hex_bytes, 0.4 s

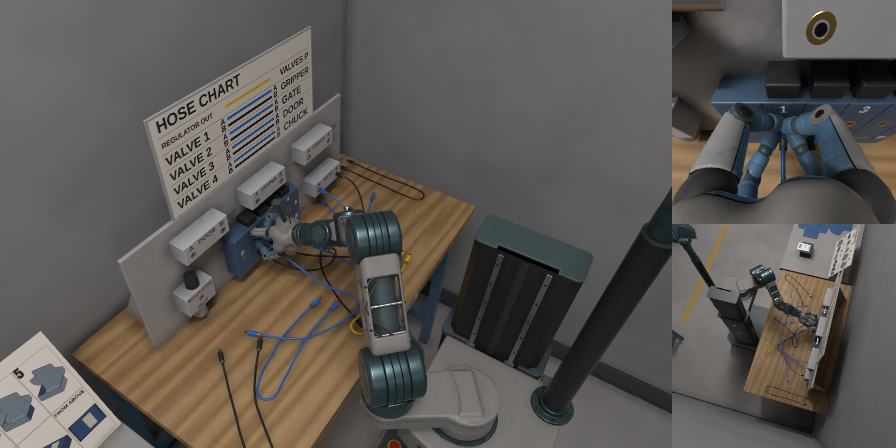R -199 990 997, -72 51 47, 68 61 40, 8, tips 0 -11 151, 6 0 149, 0 16 154, -19 0 155. Base. Camera 1146, 1 69 73, 100 -1 0

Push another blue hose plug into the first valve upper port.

7EF8177C3800800800D028006928AC9DB8009048009F491C5FC80092C800800800
